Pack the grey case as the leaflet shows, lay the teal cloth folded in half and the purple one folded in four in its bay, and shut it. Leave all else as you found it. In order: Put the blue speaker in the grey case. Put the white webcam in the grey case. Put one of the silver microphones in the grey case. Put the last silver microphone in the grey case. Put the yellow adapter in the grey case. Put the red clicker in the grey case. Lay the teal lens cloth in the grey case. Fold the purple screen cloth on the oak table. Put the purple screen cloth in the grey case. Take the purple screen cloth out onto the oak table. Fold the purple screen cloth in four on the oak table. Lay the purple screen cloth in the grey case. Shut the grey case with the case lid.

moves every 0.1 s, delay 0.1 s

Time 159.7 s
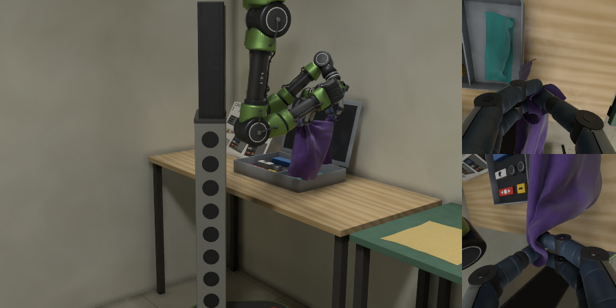C513 R568602814474581553551558437000t500495644i512507645m488506646e517596739 L609602844501600500560499420000t500502645i512495647m488492648e528597856

R499534498496502491500 L500535498
R500540496495503489500 L501540496
R504540491495503487500 L506540490
R510536483495503486500 L511537483
R517531474494503486500 L518531474
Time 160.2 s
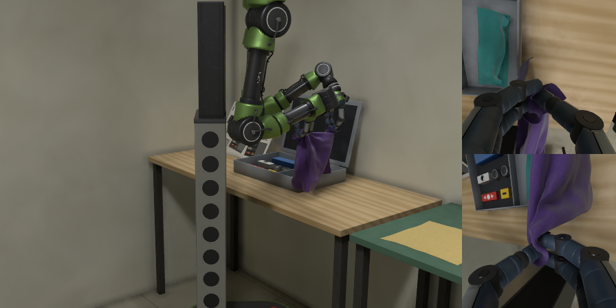C513 R569616812487586548556547432000t500495644i512507645m488506646e510594735 L610616842500600500560500420000t500502645i512495647m488492648e521597856

R522527467494504486500 L524527467
R525525463494504485500 L527525463
R526526462494503485500 L528526461
R527530461493503485500 L528529460
R527533461493503485500 L529532460
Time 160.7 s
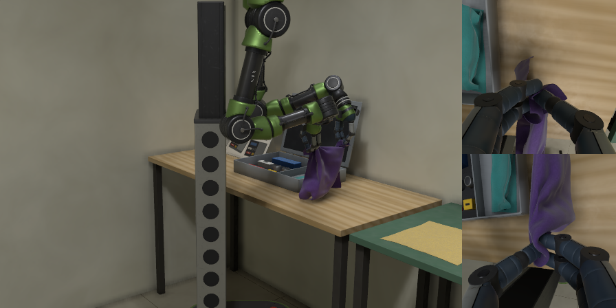C513 R580628798507590542560530426000t500495644i512507645m488506646e504593738 L620628828500600500560500420000t500502645i512495647m488492648e530597856

R527536460493504485500 L529535460
R527537460493504485500 L529536460
R527538460493504485500 L529537460
R527538460493504485500 L529537460
R527538461493504486500 L528538460
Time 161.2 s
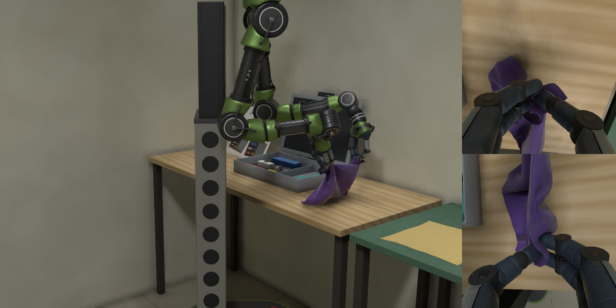C513 R592643781528590533561510421000t500495644i512507645m488506646e501592744 L633643812500600500560500420000t500502645i512495647m488492648e542596852

R526538462492503488500 L527538461499500498500
R525538464490503491500 L525537464498500496500
R522537468488503495500 L522536468498500493500
R519535473486503500500 L519535473497500491500
R517533477485503503500 L516534477496500489500
